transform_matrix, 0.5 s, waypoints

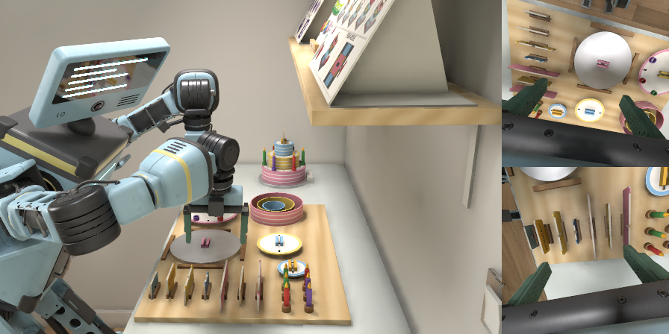R 489 -223 176, -7 8 -99, 99 10 -6, 110. L 430 -37 259, 0 0 -100, 0 100 0, 110. Base. Camera 628 -1207 676, -5 95 -32, 100 5 -2
right matrix: -0.090 0.994 -0.067 0.489 0.992 0.095 0.082 -0.223 0.088 -0.059 -0.994 0.176; gripper: 0.110
left matrix: -1.000 0.000 0.000 0.430 0.000 1.000 0.001 -0.037 0.000 0.001 -1.000 0.259; gripper: 0.110
base: 0.000 0.000 0.000

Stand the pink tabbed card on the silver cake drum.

right matrix: 0.010 1.000 -0.002 0.503 1.000 -0.010 -0.008 -0.219 -0.008 -0.002 -1.000 0.185
left matrix: -1.000 0.000 0.001 0.430 0.000 1.000 0.001 -0.037 -0.001 0.001 -1.000 0.260
base: 0.000 0.000 -0.001
